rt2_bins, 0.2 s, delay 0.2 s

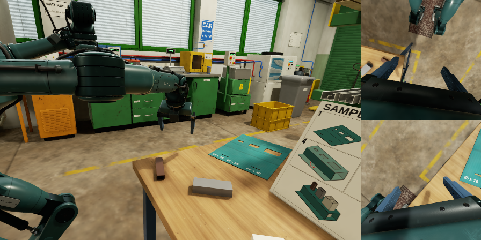R 638 -120 95, 26 33 -91, 77 -64 -1, 110. L 350 -31 265, 0 0 -100, 0 100 0, 110. Base. Camera 274 -731 371, 50 81 -32, 86 -51 4

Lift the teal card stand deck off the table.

0 128 128 128 128 128 128 0 128 128 128 128 128 128 0 165 153 116
